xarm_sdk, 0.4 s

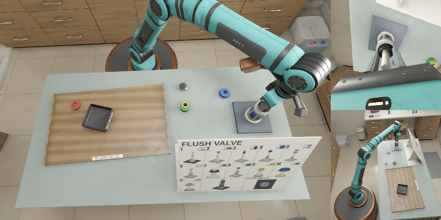R 869 97 1026, -1 0 -100, -12 -99 0, 36. Base. Camera 868 -363 1688, -31 20 -93, 60 80 -3
arm.set_servo_cartesian([868.8, 96.8, 1025.6, 180.0, 0.3, -7.2])
arm.set_gripper_position(277)
base.move(0.0, 0.0, 0.0)

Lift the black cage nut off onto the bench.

arm.set_servo_cartesian([869.1, 97.1, 1041.1, 179.9, 0.4, -7.9])
arm.set_gripper_position(199)
base.move(0.0, -0.1, 0.0)
